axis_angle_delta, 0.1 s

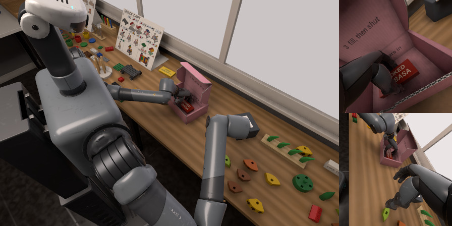R 476 -173 985, -3 -7 -100, 48 87 -7, 67, tips 17 5 124, 27 88 125, 6 89 125, -16 89 121. L 549 161 822, 3 -4 -100, -100 -5 -3, 52, tips 17 -12 124, 27 -81 125, 6 -80 124, -15 -79 121. Base. Camera 78 -450 1710, 32 53 -79, 86 -52 0

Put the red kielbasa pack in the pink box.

right gripper: 6.7; thumb: 0.0 0.0 0.0; index: 0.0 0.0 0.0; middle: 0.0 0.1 0.0; ring: 0.0 0.0 0.0
left position: 0.0 0.0 0.0; gripper: 5.5; thumb: 0.0 0.2 0.0; index: 0.0 -0.2 0.0; middle: 0.0 -0.2 0.0; ring: 0.0 -0.2 0.0
base: 0.0 0.0 0.0
